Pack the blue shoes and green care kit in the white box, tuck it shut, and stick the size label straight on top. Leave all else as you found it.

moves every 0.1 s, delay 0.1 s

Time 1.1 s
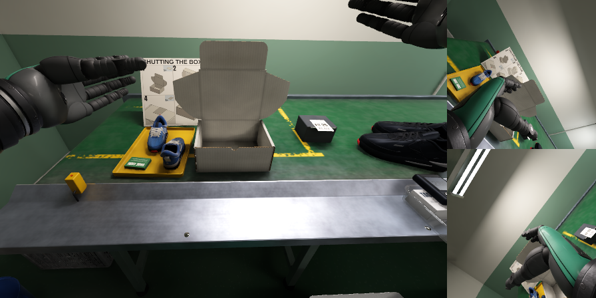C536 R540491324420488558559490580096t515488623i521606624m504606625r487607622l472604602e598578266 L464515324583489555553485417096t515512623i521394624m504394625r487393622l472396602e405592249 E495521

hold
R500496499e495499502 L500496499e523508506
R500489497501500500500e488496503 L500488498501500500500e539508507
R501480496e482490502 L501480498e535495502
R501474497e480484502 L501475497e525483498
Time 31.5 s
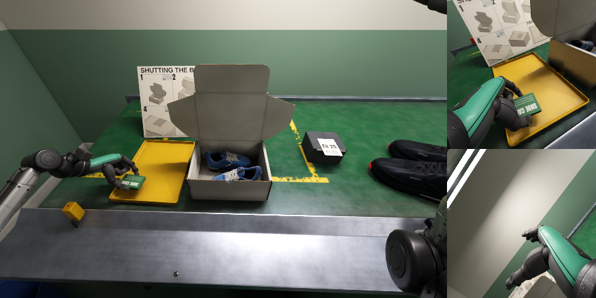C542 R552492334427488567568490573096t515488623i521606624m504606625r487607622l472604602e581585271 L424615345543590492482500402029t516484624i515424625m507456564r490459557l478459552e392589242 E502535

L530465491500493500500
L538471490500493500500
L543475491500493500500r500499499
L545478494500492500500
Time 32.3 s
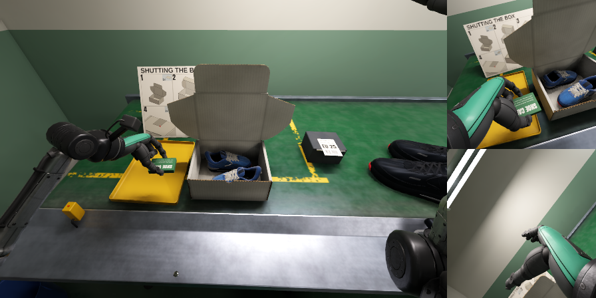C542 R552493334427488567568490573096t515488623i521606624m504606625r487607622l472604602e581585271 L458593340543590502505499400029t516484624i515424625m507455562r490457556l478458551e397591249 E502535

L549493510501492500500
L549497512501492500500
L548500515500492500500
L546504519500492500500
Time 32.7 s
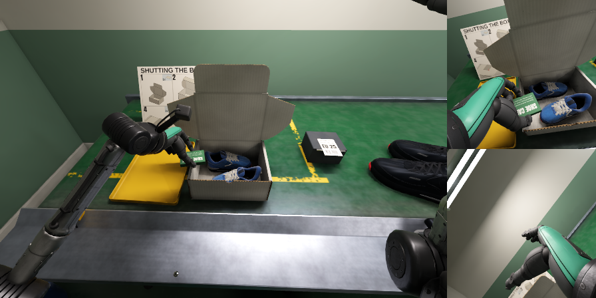C542 R552493334427488567568490573096t515488623i521606624m504606625r487607622l472604602e581585271 L479591345543590507517500402029t516484624i515424625m507455562r490457556l478458551e410594262 E502535

L545507521501492500500
L543510523501493500500
L533508518501494500500
L516504509
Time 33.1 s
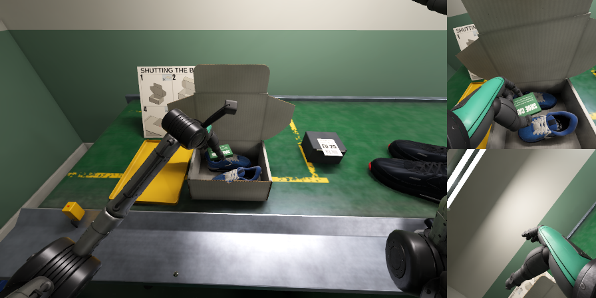C542 R552493334427488567568490573096t515488623i521606624m504606625r487607622l472604602e580585271 L497594354542590512528499404029t516484624i515424625m507455562r490457556l478458551e427594272 E502535

hold
hold
hold
hold
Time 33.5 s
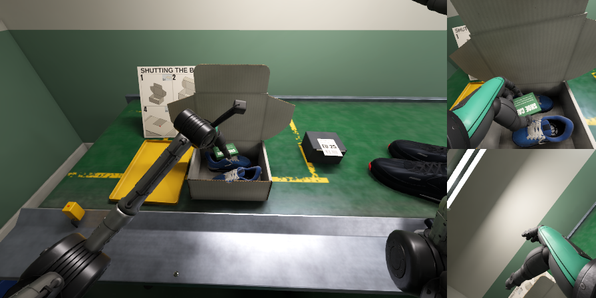C542 R552492334427488567568490573096t515488623i521606624m504606625r487607622l472604602e581585271 L500595355542590513530500405029t516484624i515424625m507455562r490457556l478458551e432594274 E502535

L506512501
L511524502
L512528502
L511526501e503504496
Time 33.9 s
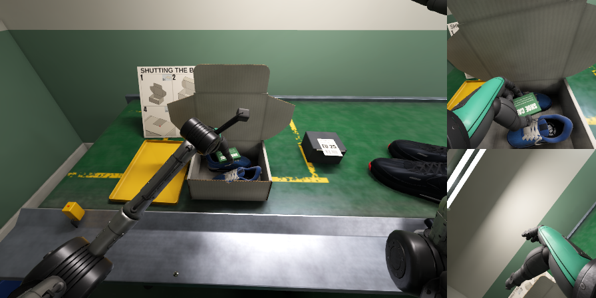C542 R552493334427488567568490573096t515488623i521606624m504606625r487607622l472604602e580585271 L503601356541590513530500405029t516484624i515424625m507455562r490457556l478458551e432595273 E502535

L507522500
L503517500
L501509500
hold
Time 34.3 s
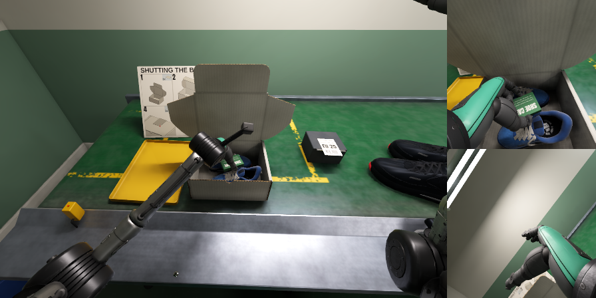C542 R552492334427488567568490573096t515488623i521606624m504606625r487607622l472604602e581585271 L505610357542590513530500405029t516484624i515424625m507455562r490457556l478458551e433596271 E502535

hold
hold
R493506508499500492500t500501500r500497500l500498501 L501500500t500493499i501508499
R485511516498501484500t500508502i500496501m500498500r500494500l500496502 L501497500t500499500i501500500
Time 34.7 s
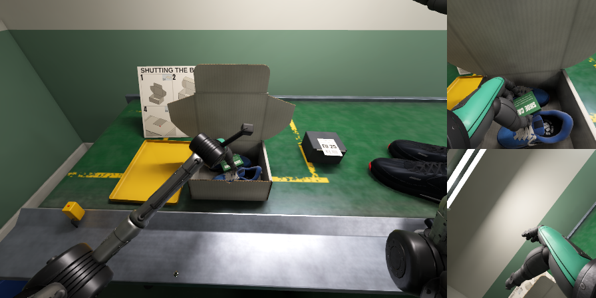C542 R551493334426489567568489573096t515488623i521606624m504606625r487607622l472604602e581585271 L505610356542590513530500405029t516484624i515424625m507455562r490457556l478458551e433597271 E502535

R483514520497501481500t500502501i500498501r500498500l500499501 L500488500t500501500i500499500
R483514519496501481500t500505501i500494501m500492500r500495500l500497502 L497476500t500502500i500499500
R482514517497501480500t500505500i500494500m500495500r500495500l500495503 L492464501t500502500i499498500
R481515516497501480500i500492500m500493500r500493500l500493503 L487456500t500501500i500499500
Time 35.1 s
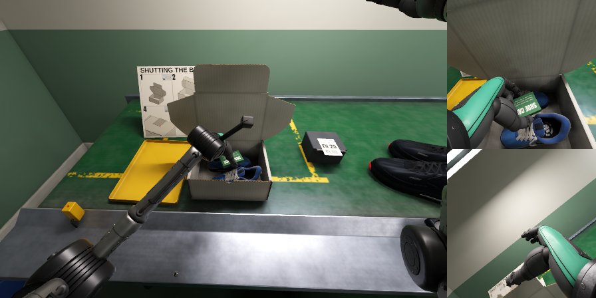C542 R544500342427513568563474573092t515493624i521600626m504601625r488601622l472601604e585581272 L504603356542590513530500405032t516486624i515422625m507455562r490457556l478458551e434595272 E502535

R481515515497501481500t500504500m500495500r500495500l500497501 L482452498500499499500t500505500i500494500m500501502r500501502l500501501
R481515515497501481500t500504500i500495500m500493500r500495500l500496502 L479452496500499497500t499502500i500497500m500501507r500501504l500502504e490488511
R480515516497500481500t500505500i500495500r500495500l500495502 L477453494501499496500t499504500i500495500m500502507l501503504
R480515516497500481500t500507500i500495500m500493500r500495500l501492503 L476454493502498496500t499501500i500499500m500501507r500501506l501501505
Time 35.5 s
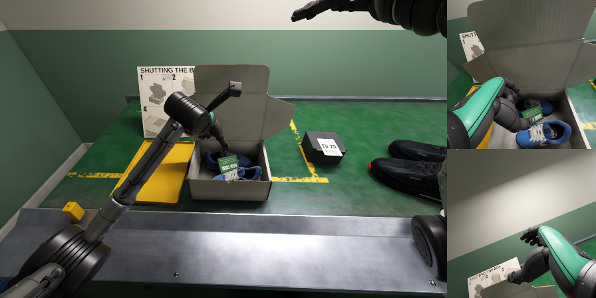C542 R536507349435536567555460574079t515500625i521593625m504594625r488594622l472595607e588576274 L497583355544589514531500405037t516489624i515417626m507456566r490459559l478460553e432591277 E502535

R480515516497501480500t500505500i500495500r500495500l501493502 L473456494502498495500m500500506
R481515516497501480500t500506500i500495500m500493500r500495500l500493501 L470459497502498494500t500499500i501502500r500501506l500500505
R480515517497501481500i500495500m500495500r500495500 L465463501502498493500t500495500i501504500r500500503l500500503
R480515517497501481500t500504500i500495500m500495500r500495500l500496500 L462467506503497492500t500498500i500502500r500500502
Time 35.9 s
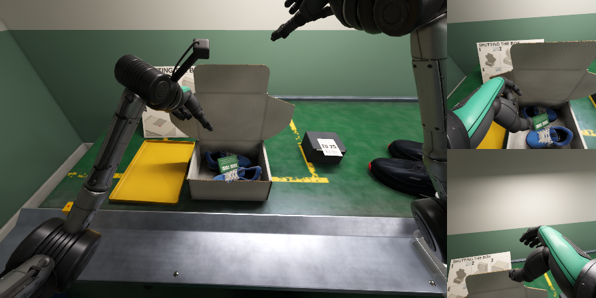C542 R528515357450557565542450576065t515506624i521586625m504587625r488587622l473585610e588569279 L485564353551584519534500406038t515489624i515417626m507457573r490460565l478461558e427588280 E502535

R480515517497501481500t500504500i500495500m500495500r500495500l500497500 L458476512503497491500t500497500i500503500
R480515517497501481500t500504500i500495500m500495500r500495500l500497500 L456486518504497491500t500493499i500507499m500500498r500500498l501500499
R479516517498500481500t500504500i500495500m500495500r500495500 L456498523504497491500t500499500i500502500m499500500r500501500l501500500
R479516517498500481500t500504500i500496500m500496500r500496500 L459508527504497492500i500499500r500500501
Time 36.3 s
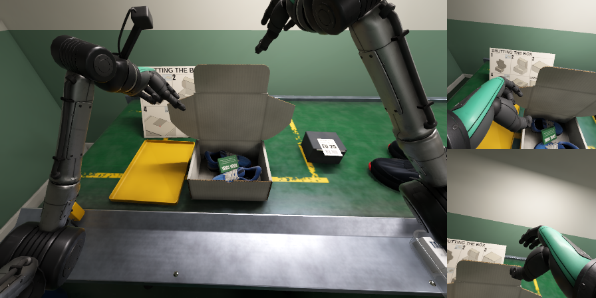C542 R521522364469572562527444578054t515511624i521580625m504581625r488581622l472581610e583563285 L467555360560576525538500407029t515484624i515423625m507457573r490460565l479461559e422586279 E502535

R480516517497501481500t500504500l500499500e486483512 L464519529503497493500m500500502r500500501
R480516517497501481500t500504500i500498500 L469526530503497494500
R480516518497501481500t500511499i500494500m500497500 L472531531503497494500
R480515516498501482500t500501500i500499500m500499500 L475531529502497495500
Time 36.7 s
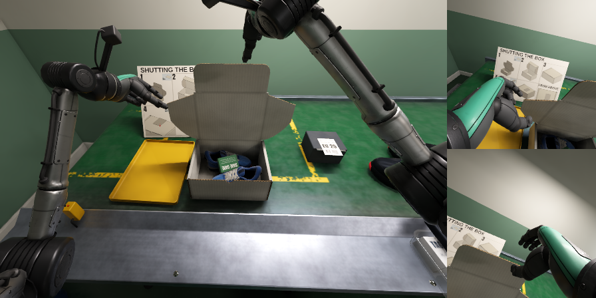C542 R513530372491580559511442581046t515516624i521577625m504578625r488578622l472580610e577556290 L453563373567568530541500409032t515486624i515421625m506457574r490460566l479461559e418589274 E502535

R488509509499500489500i500501500 L485521518502498497500
Rm500501500 L495508506501499499500
R501499499500500500500i500502500m500501500
hold
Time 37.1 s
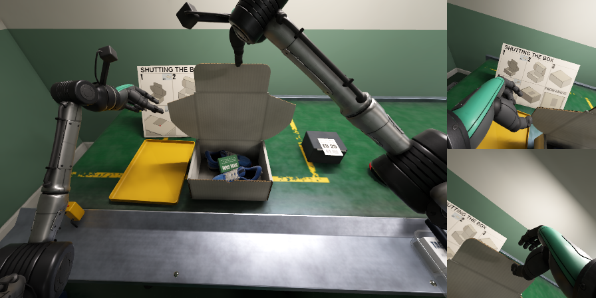C542 R509533375503582557504443582045t515517624i521577625m504577625r488578622l472580610e571552292 L447570380569564532543499410033t515486624i515421625m506457575r490460566l479461559e418590272 E502535

hold
hold
Lt500503501i500496501m500500504r500500501
Lt500511501i502489501m499496521r500501514l501502505
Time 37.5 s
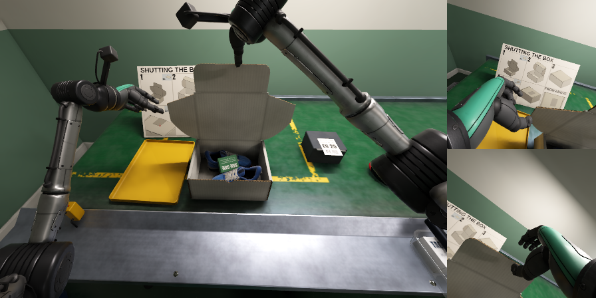C542 R509533375503582557504443582046t515516624i521577625m504577625r488578622l472580610e571552292 L447570379569565533543500410033t515486624i515420625m506457575r490460566l479461559e418591272 E502535

Lt500518500i504479500m498473543r498490539l500500525
Lt500519499i505480498m497448545r497461553l497478546
Li504488498m499448528r496436541l492442540
Lt500510498i502494498m500465508r499450519l492436518
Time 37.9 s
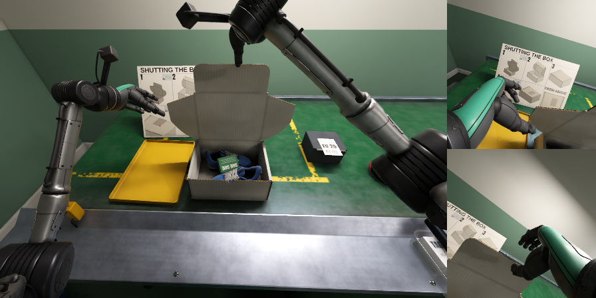C542 R509533375503582557504443582046t515516624i521577625m504577625r488578622l472580610e571552292 L447570380569565533543500410080t515505625i519399626m504422623r487440615l478454597e418591273 E502535

Lm500483500r501473501l495460499
Lm500490500r501487497l500484494
Lm500494500l500494497
R500501500t500502500i500498500m500498500r500498500l500499500 Lr500494499
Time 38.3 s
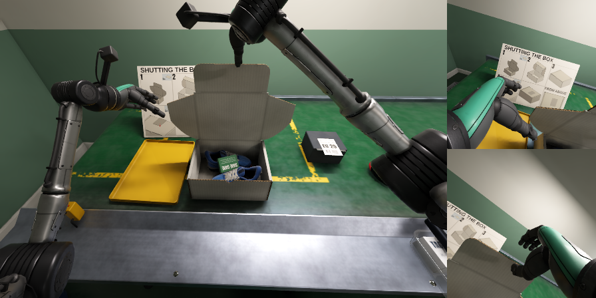C542 R509533375503582557504443582046t515516624i521577625m504577625r488578622l472580610e571552292 L447570380569565533543500410096t515512623i521397625m504395625r488397622l472399604e418591273 E502535

R498510502t500505500m500499500l500498500
R497519503t500502500m500498500l500499500
R497522503t500505500i500495500m500495500r500495500l500497500
R498520503t500507500i500492500m500492500r500492500l500494500
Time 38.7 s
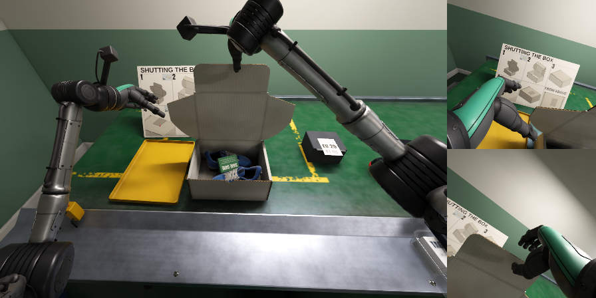C542 R508538376503582557504443582041t515519624i521575625m504575625r488576622l472578610e571554292 L447570379569565533543500410096t515512623i521397625m504394625r488393622l472396602e418591273 E502535

R499517501t500511500i500488500m500488500r500488500l500490500
R500514500t500503500i500497500m500498500r500493500
R500507500t500507498i500496499m500498499r500494500l500492500
Rt500501500i500498500m500497500r500498500l500498500
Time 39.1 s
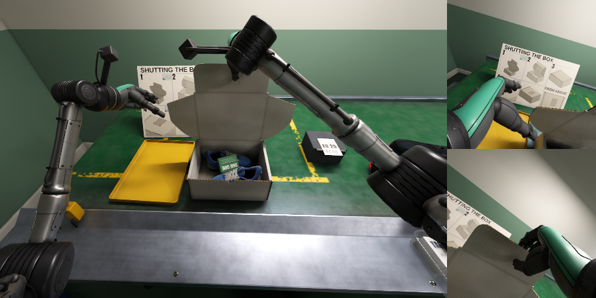C542 R508545377503582557504443582024t515527625i521566625m504567625r488566622l472569610e572559290 L447570379569565533543500410096t515512623i521397625m504394625r488393622l472396602e418591273 E502535

Rt500503500i500496500r500497500l500496500
Rt500501501i500497501
Rt500502500i500499500m500499500
Rt501510498i500495499m500497499r500495500l500494500
Rt500504500i500495500m500495500
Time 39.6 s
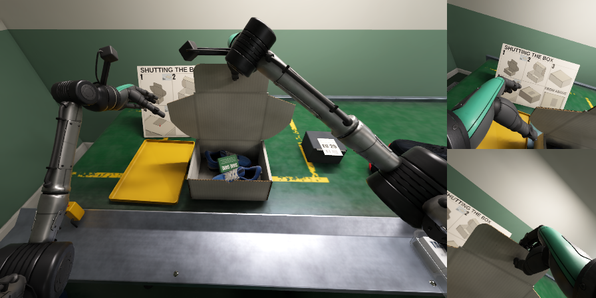C542 R508546377503582557504443582017t515531624i521562626m504563625r488562622l472564610e572559290 L447570380569565533543500410096t515512623i521397625m504394625r488393622l472396602e418591273 E502535

Rt499503500r500495500l500494500
Rt499497500i500496500m500496500r500495500l501499499
R501501499501500500500i500494500m500495500r500495500 Lt500497501i500502501m500503500r500503500l500502501
R501502494508500500500t500498500i500494500m500495500r500495500e509505495 Lt500492501i500507500m500508500r500509500l501506503
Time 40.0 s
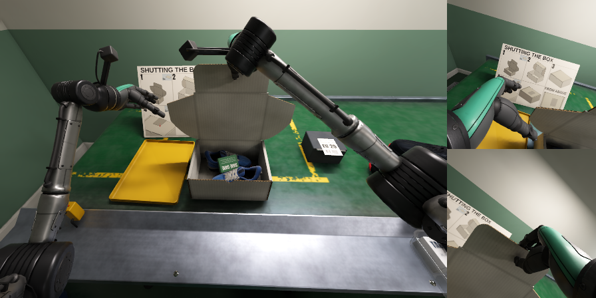C542 R508545377503582557504443582009t515533624i521557626m504558625r488557622l472560610e572559290 L447570380569565533543500410096t515512623i521397625m504394625r488393622l472396602e418591273 E502535

R500503489515501500500i500495500m500495500r500496500e514511491 Lt500489501i500511500m500512500r500512500l501508504
R500504485518500500500t500502500i500497499m500500499r500496500 Lt500488501i500511500m500512500r500512500
R500506484518500499500t501512497i499493497m500499499r500496500 Lt500488500i501510500m500512500r500512500l500506503
R500509483518500499500t502520494i499488495m500497498 Lt500488500i501512500m500512500r500512500l500507503
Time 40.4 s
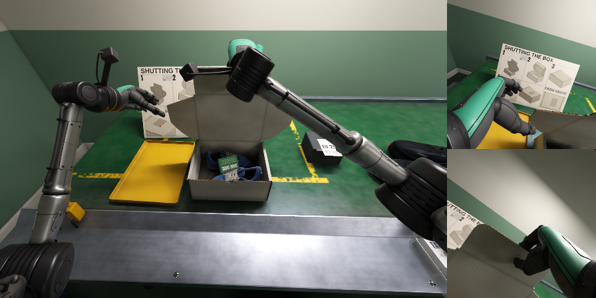C542 R508546373503571571504429571008t515530624i521555627m504553625r488551622l473561609e577563287 L447571380569565533543500410080t515501624i520408625m504405625r488405622l472403606e418591273 E502535

R499512482518500499500t502523492i499486494m500496498r501495498l500499500 Lt500489500i500511500m500512500r500512500l500508502
R499515481518500500500i499487495r501494497 Lt500489500i500511500m500512500r500512500l500511501
R500519481518500500500t502521492i499487495m500496498r501493496l500498500e511518486 Lt500489500i500511500m500512500r500512500l500512500
R499522482518500499500t502519493l500499500e510516486 Lt500490500i500506500m500507500r500505500l500512500
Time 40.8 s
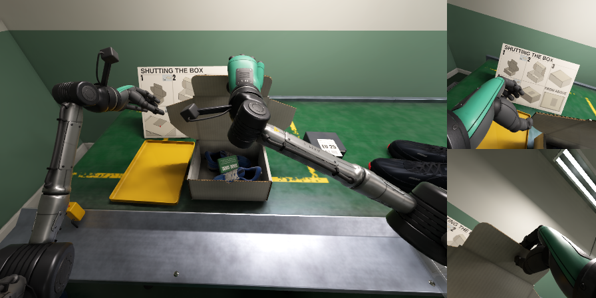C542 R508549366504550587503413550001t515536623i521551625m504551624r487551623l473561609e582571281 L447570380569565533543500410053t515488625i521421626m504420625r488420622l473414609e418591273 E502535

R499526485518500499500m500495498r501492496e506517486 Lt500492500i500505500m500505500r500505500l500506500
R500529489518500500500e503516486 Lt500497500m500503500r500503500l500506500
R500531492518500500500i499488495m501494497r502492496l500499500e499515489 Lt500501500m500501500l500503500
R500531497518500500500e495513493 Lt500496499i500504499m500503499
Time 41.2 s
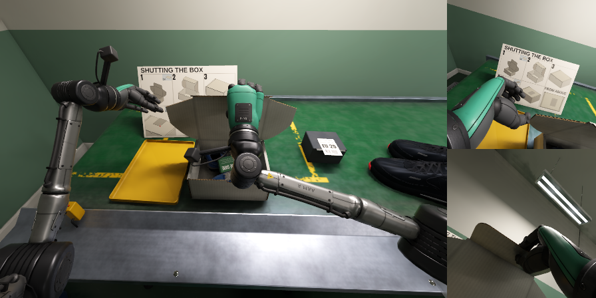C542 R507558359505522597501402522000t515538623i521550625m504551624r487550622l472559609e585579275 L447570380569565533543500410034t515478625i521429626m504429625r488428622l472426609e418591273 E502535

R500531500517500500500e491511496 Lt500499500i500500499m500501500
R500530505517500500500
R499528508516500499500t501519493m500496499r501496498l500499500 Li500498500
R499522507509500499500
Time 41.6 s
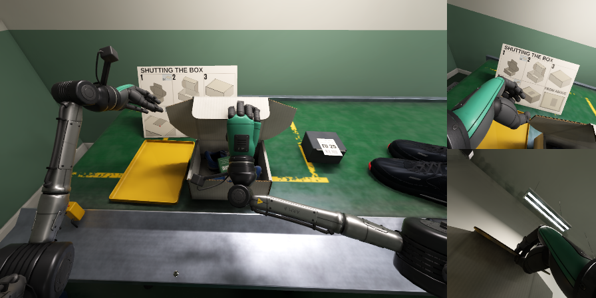C542 R507566358505498600500400498000t516536623i523550625m505551623r488550622l472559609e581582274 L447570380569565533543500410032t515477624i521430625m504430625r488429622l472427609e418591273 E502535

Rt500519493i496487495m500493498r501494497
Rt500518493i496485494m500491496
hold
Rt501516494i499483493m501488494r502491496l500499500
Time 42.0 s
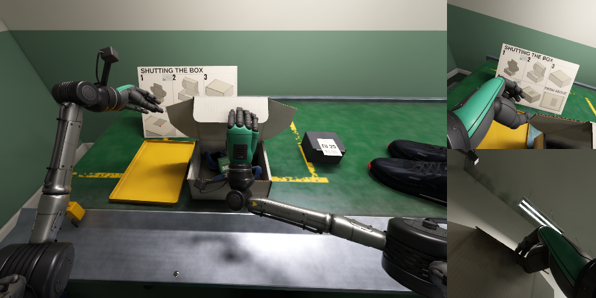C542 R507569359505487599499401487002t515538623i521554627m504555626r487553623l472558609e578583275 L447570380569565533543500410033t515477625i521429625m504430625r488429622l472427609e418591273 E502535

hold
L501500502
L501500503
hold
hold
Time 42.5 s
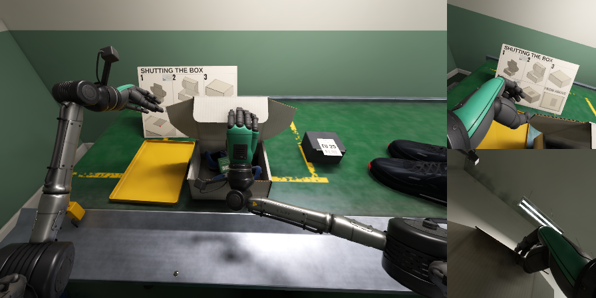C542 R507569360505487599499401487002t516537623i524554627m504555626r488552623l472557609e578583275 L448570380569565533543500410033t515477625i521429625m504430625r488429622l472427609e418591273 E502535

hold
R499501502493499501500t500508497i498491497m500494497r500496498
R499495501490499501500t500501500i500499500m500499500r500499500
R499491497488500500500t500499500i500501500m500501500r500501500l500501500
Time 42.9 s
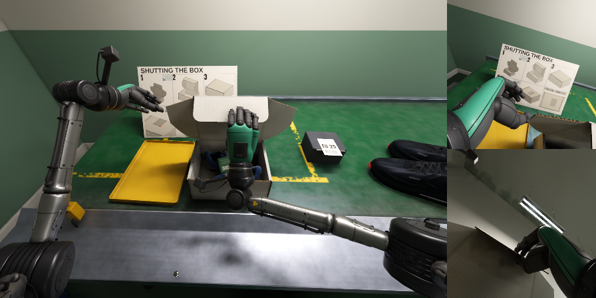C542 R507569359505491599500400491002t516537623i523553627m504554626r487552622l472557609e579583275 L448570380569565533543500410033t515477625i521429625m504430625r488429622l472427609e418590273 E502535

R499486491488500500500
R503481482488499502500i500503501m500501500r500501499l500502500
R507478475488498505500t500499500i500503500m500502500r500502500l500502500e519496492
R515475472488498508500t500492501i501510499m500509500r501507499l500507500e522494490
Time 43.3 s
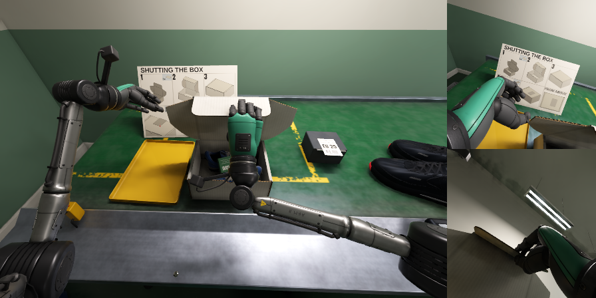C542 R508563354504508600502400508004t516536623i523554627m504556626r488554622l472558609e584582272 L448570380569565533543500410033t515477625i521429625m504430625r488429622l472427609e419590273 E502535

R521472474487498511500t500497501i500510500m500503500r500505500l500502500 L500500500
R522469485487497512500t500493501i499510499m500507500r500509499l500507500
R519468498487497513500t500498500i498503499m500501499r500504500l500502500
R518469507487497513500t500492500i498504499m500507499r500508500l501508500e509486504
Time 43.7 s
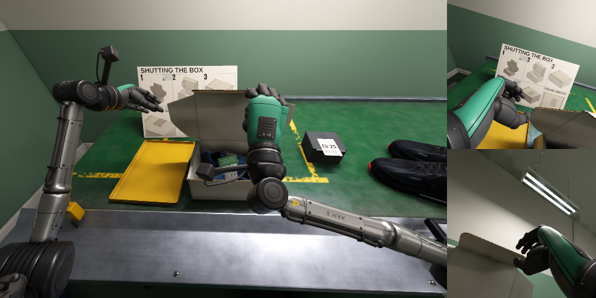C542 R516551345497527596517405527018t516530624i523564626m504562626r488562622l472564609e593579268 L448570380569565533543500410033t515477625i521429625m504430625r488429622l472427609e418590273 E502535

R518471510486497512500t500497500i499500499m500502500r500502500l501502500
R521475511486497512500t499492500i499506500m500507500r500507500l500507500
R524480511486497513500t500496500i500503500m500503500r500503500l500503500
R526486510487497513500t500492500i500507500m500507500r500507500l500507500
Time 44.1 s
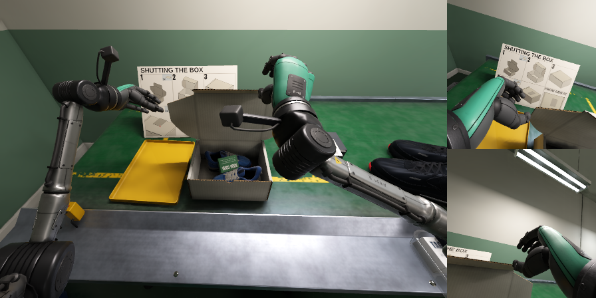C542 R525540350484547587534420549031t515522624i521568626m504569625r488569622l472571609e598572269 L448570380569565533543500410033t515477625i521429625m504430625r488429622l472427609e418590273 E502535

R528491508487497513500t500498500i500502500m500502500r500503500l500503500
R529497505486497513500t500499500i500503500m500503500r500503500l500503500e520488488
R529503503486497512500t500503500i499500500m500499500r500500499l501500500e521488484
R529508504486497512500i500501500m499500500l500499500e520491481
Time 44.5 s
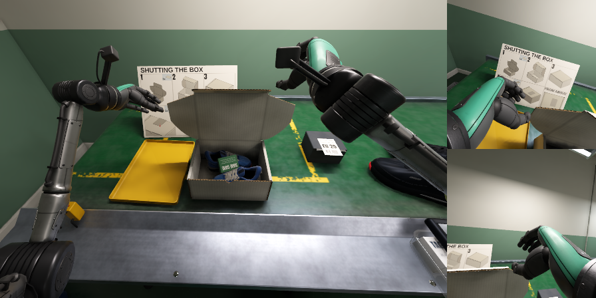C542 R537538352470558576545439565036t515520624i521572626m504572625r488572622l473574609e606567263 L448570380569565533543500410033t515477625i521429625m504430625r488429622l472427609e418590273 E502535

R528512507486497513500i500499500m500499500r500499500e517493480
R527517512486497513500t500502500e514495482
R526521517487497512500t500501500e511496486
R525526521487497512500
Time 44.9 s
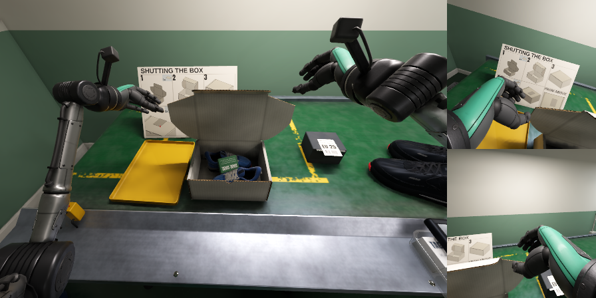C542 R548546356455565561552463577033t515523624i521571625m504571625r488571622l472573609e612565256 L448570380569565533543500410033t515477625i521429625m504430625r488429622l472427609e418590273 E502535

R524530524487497512500
R523533527488497511500
R522537529489498510500
R521539530489498510500
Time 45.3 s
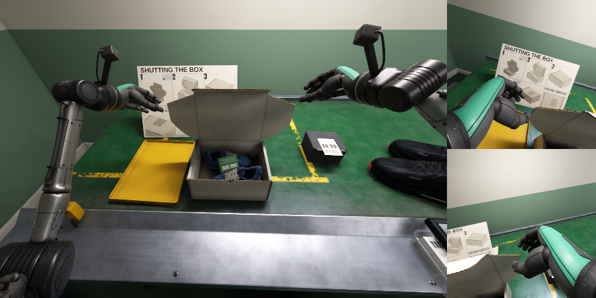C542 R558560367441566547552487584033t515523624i521571625m504571625r488571622l472573609e612566255 L448570380569565533543500410033t515477625i521429625m504430625r488429622l472427609e418590273 E502535

R519538528490498509500
R512524517494499506500
R504508506
R500500500
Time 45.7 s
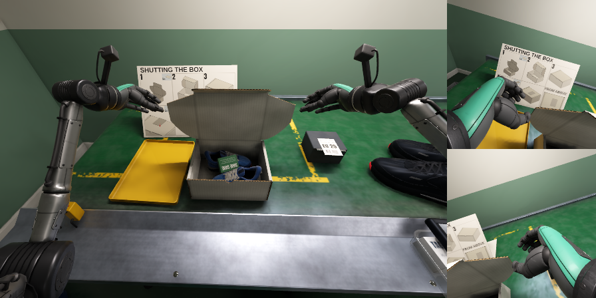C542 R563570374434564539551500586033t515523624i521571625m504571625r488571622l472573609e609568257 L448570380569565533543500410033t515477625i521429625m504430625r488429622l472427609e418590273 E502535

hold
R498500500t500501500i500499500r500499500l500499500 L502500499t500499500l500501500
R492502501499500499500m500499500 L510503499
R484503502499499499500t500502500i500497500m500497500r500497500l500497500 L518505499t500497500i500501501m500503500r500503500l500503500
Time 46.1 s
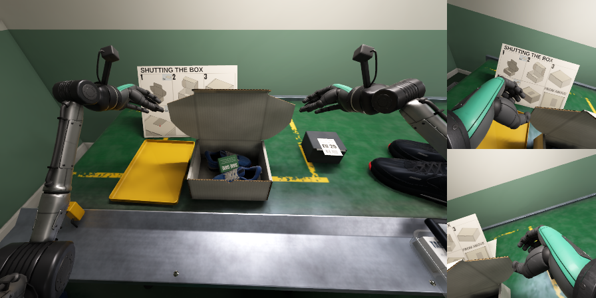C542 R562571374434564540551500586032t515523624i521570625m504571625r488571622l472573609e609569258 L448570380569565533543500410032t515477625i521429625m504430625r488429622l472427609e418590273 E502535

R481504502t500502500i500498500m500499500r500496500l500496500 L520505499t500496500i500503501m500504500r500504500l500504500
R482504501t500509498i500495499m500498499r500494500l500494500 L519504499t500495500i500504500m500505500r500505500l500505500
R483503500t499504500i500495500m500496500r500496500l500496500 L517503500t500495500i500507500m500505500r500505500l500505500
R485502500t499504500i500495500r500496500l500496500 L516502500t500498500i500503500m500501500r500504500
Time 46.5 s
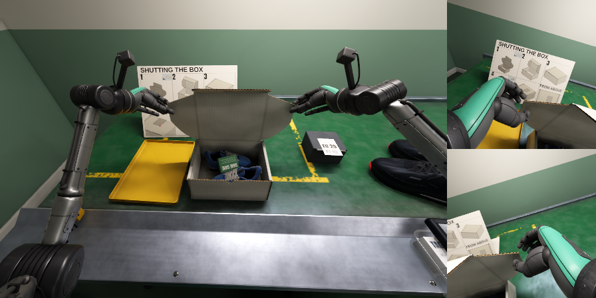C542 R554572375434565539551500586022t515529623i521565625m504568625r488565622l472567609e605571261 L457573379569565533543499410022t515472625i521434626m504435625r488434622l472433609e423592273 E502535

R490501500m500496501 L510501499501500500500t501491498i500506499m500502499
Rt500501500m500499500 Lt500499500i500502500m500501500
Rt501510497i500494498m500497499 Lt500492498i500505499m500503500
Rt500501500i500499500m500499500 Lt501488496i499507498m500505499
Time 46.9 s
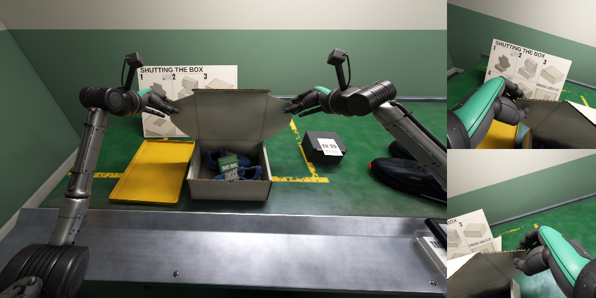C542 R551573375434565539551500586018t515530624i521562625m504564625r488563622l472565609e604572262 L460573379569564533543500410015t516467624i521438625m504436625r488436622l472435609e424593272 E502535

Rt501506498i500497499m500497499 Lt500502501i500499500m500501500r500501500
Rt500496501i500503501m500499500 Li500497501
Rt500501500i500499500 Lt499509503
Rt500506499i500497499m500499500 L499500499
